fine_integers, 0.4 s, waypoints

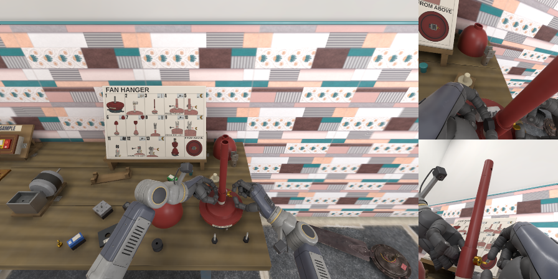R 533 -76 850, 42 85 -33, 47 11 88, 6, tips 17 32 106, 18 62 108, 6 43 74, -10 41 66, -22 40 59. L 525 -28 848, -12 -81 -57, -98 0 20, 5, tips 20 -32 107, 19 -60 108, 6 -45 63, -10 -43 56, -22 -41 51. Base. Head 0 36. Camera 120 0 1378, 81 0 -59, 0 -100 0
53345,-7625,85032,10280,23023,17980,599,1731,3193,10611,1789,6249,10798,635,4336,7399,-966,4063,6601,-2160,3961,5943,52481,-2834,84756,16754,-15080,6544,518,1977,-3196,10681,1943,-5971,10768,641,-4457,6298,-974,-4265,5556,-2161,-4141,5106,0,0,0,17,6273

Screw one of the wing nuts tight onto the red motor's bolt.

53472,-6154,85144,10471,22874,17921,98,1731,3593,10611,1789,5749,10798,632,4337,7410,-966,4065,6614,-2147,3955,5866,52540,-2870,84778,16611,-15203,6430,0,2127,-4632,9957,2143,-4570,9868,642,-4459,6290,-985,-4286,5522,-2122,-4141,5110,2,3,0,20,6282
